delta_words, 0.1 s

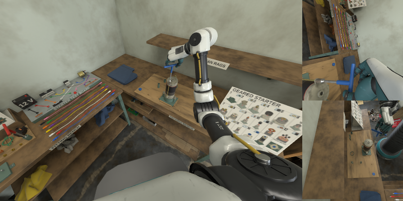R 129 335 560, 3 87 50, -100 0 5, 22, tips 19 21 124, 15 72 125, 6 44 68, -10 40 61, -21 40 55. Base. Head -15 50. Camera 724, 0 77 64, 100 0 0

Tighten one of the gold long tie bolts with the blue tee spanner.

R up 3 tipnear 1 cw 3 close 6t496505500i500497500m500500501r500501500l501501500 B500500500 E500500
